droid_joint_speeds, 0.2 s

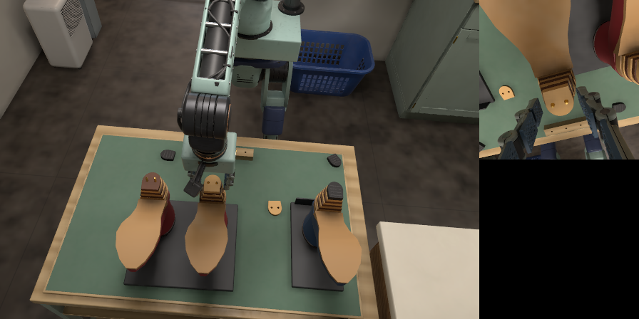R joints 8 52 7 54 -7 85 -3, 625 -52 242, -19 -1 -98, 2 -100 0, 52. Torso joints 413. Base. Camera 1050 5 932, -58 0 -82, -7 100 5

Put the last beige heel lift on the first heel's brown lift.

[-0.01, -0.03, 0.01, -0.02, -0.01, 0.05, -0.03, 0.62, 0.000, 0.000, 0.000, 0.00]
